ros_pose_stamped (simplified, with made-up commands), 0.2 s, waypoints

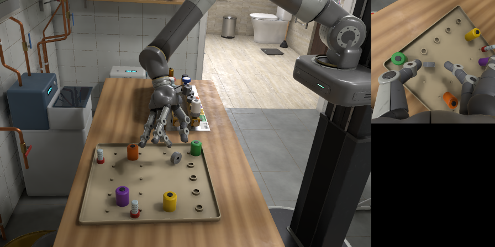R 612 7 96, -16 54 -83, 82 54 20, 56, tips 0 -41 176, 30 125 157, 0 38 178, -30 124 158. Base. Camera 891 944 677, -28 -84 -47, -96 28 6
pose: {position: {x: 0.6119, y: 0.0072, z: 0.0963}, orientation: {x: -0.428, y: -0.854, z: -0.215, w: 0.200}}
gripper: {position: 0.0555}
thumb: {thumb_x: 0.0000, thumb_y: -0.0406, thumb_z: 0.1761}
index: {index_x: 0.0303, index_y: 0.1252, index_z: 0.1565}
middle: {middle_x: 0.0000, middle_y: 0.0382, middle_z: 0.1783}
ring: {ring_x: -0.0303, ring_y: 0.1235, ring_z: 0.1581}
base: {forward: 0.0000, left: 0.0000, turn_left: 0.000}

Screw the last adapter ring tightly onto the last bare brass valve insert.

pose: {position: {x: 0.6093, y: 0.0099, z: 0.0987}, orientation: {x: -0.438, y: -0.872, z: -0.179, w: 0.128}}
thumb: {thumb_x: 0.0000, thumb_y: -0.0402, thumb_z: 0.1758}
index: {index_x: 0.0303, index_y: 0.1253, index_z: 0.1569}
middle: {middle_x: 0.0000, middle_y: 0.0386, middle_z: 0.1783}
ring: {ring_x: -0.0303, ring_y: 0.1255, ring_z: 0.1567}
base: {forward: -0.0001, left: 0.0000, turn_left: 0.000}
